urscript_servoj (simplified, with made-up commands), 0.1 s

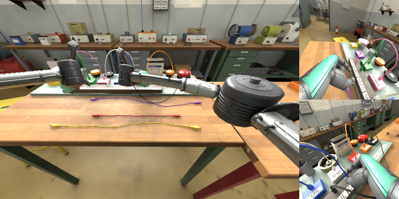R joints 101 4 -91 73 32 -85 150, 696 69 942, 64 37 -68, 50 -87 0, 2, tips 12 30 125, 17 51 125, 7 44 67, -10 42 60, -21 40 54. L joints 127 60 -116 114 44 -89 163, 616 329 969, 74 -2 -68, 0 -100 3, 10, tips 15 -29 124, 15 -64 125, 7 -43 74, -10 -40 66, -21 -39 59. Torso joints 170. Base. Head 0 27. Camera 189 0 1222, 77 0 -64, 0 -100 0
right: servoj([1.7711, 0.0729, -1.5937, 1.2777, 0.5589, -1.4796, 2.6111])
right: rq_move(249)
right: set_thumb([0.012, 0.030, 0.125])
right: set_index([0.017, 0.051, 0.125])
right: set_middle([0.007, 0.044, 0.067])
right: set_ring([-0.010, 0.042, 0.060])
right: set_little([-0.021, 0.040, 0.054])
left: servoj([2.2236, 1.0430, -2.0279, 1.9874, 0.7602, -1.5615, 2.8404])
left: rq_move(228)
left: set_thumb([0.015, -0.029, 0.124])
left: set_index([0.015, -0.064, 0.125])
left: set_middle([0.007, -0.043, 0.074])
left: set_ring([-0.010, -0.040, 0.066])
left: set_little([-0.021, -0.039, 0.059])
set_torso([0.170])
set_base([0.000, 0.000, 0.0000])
set_head([0.0010, 0.4708])

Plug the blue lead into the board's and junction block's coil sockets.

right: servoj([1.7654, 0.0773, -1.5885, 1.2774, 0.5638, -1.4743, 2.6101])
right: rq_move(255)
right: set_thumb([0.015, 0.041, 0.123])
right: set_index([0.017, 0.047, 0.124])
right: set_little([-0.021, 0.041, 0.054])
left: rq_move(227)
left: set_thumb([0.015, -0.028, 0.124])
left: set_middle([0.007, -0.043, 0.073])
left: set_little([-0.022, -0.039, 0.059])
set_base([0.000, 0.000, -0.0001])
